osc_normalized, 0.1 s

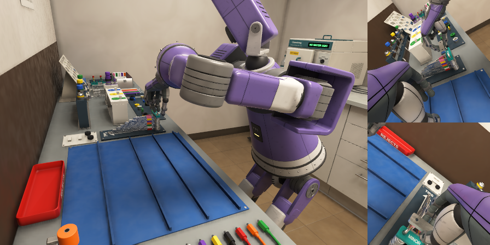R 308 -423 131, 2 0 -100, 100 4 2, 13, tips 15 33 124, 23 62 125, 6 61 125, -10 42 56. L 350 -197 177, 0 0 -100, -25 97 0, 31, tips 15 -24 125, 24 -70 126, 7 -70 126, -10 -41 66. Base. Camera 596 607 462, -37 -85 -37, -92 39 3

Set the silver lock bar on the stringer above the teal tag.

[-0.008, -0.001, -0.012, 0.000, 0.000, 0.000, 0.99, 0.000, 0.000, 0.000, 0.000, 0.000, 0.000, 0.000, 0.000, 0.000, 0.000, 0.006, -0.003, 0.000, 0.000, 0.000, 0.000, 0.000, 0.000, 0.34, 0.000, 0.000, 0.000, 0.000, 0.000, 0.000, 0.000, 0.000, 0.000, 0.000, 0.000, 0.000, 0.000, 0.000, 0.000]
